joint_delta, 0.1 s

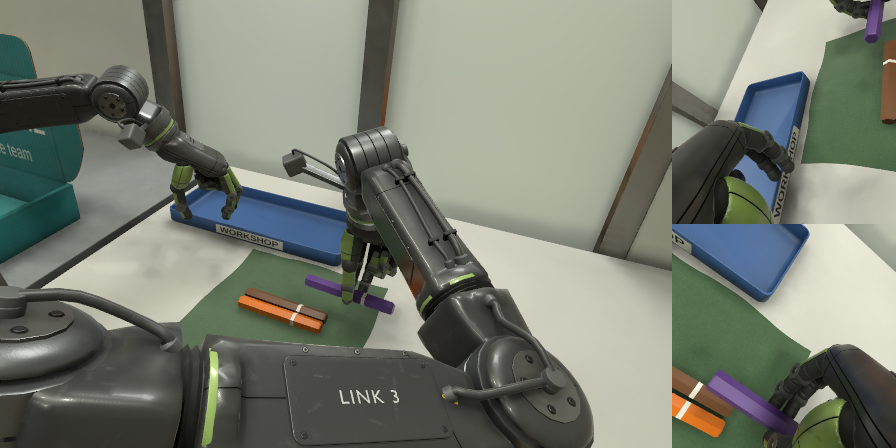R joints 64 49 -57 105 64 -94 46, 476 -231 68, -34 -1 -94, 94 3 -34, 15, tips 15 31 124, 23 62 125, 6 62 125, -10 42 56, -22 42 51. L joints 77 37 -74 101 71 -64 16, 512 57 92, 0 0 -100, -67 74 0, 47, tips 15 -16 124, 24 -77 125, 6 -78 125, -10 -40 66, -22 -40 59. Torso joints 340. Base. Camera -17 -419 499, 78 35 -52, 44 -89 6

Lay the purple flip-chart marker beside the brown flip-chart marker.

R544370472375513445496485t500514496i499493498m500494497r500500500l500500500 L499500500500500501500500t500501500i500499499m500500500r500500499l500500499 B500500500
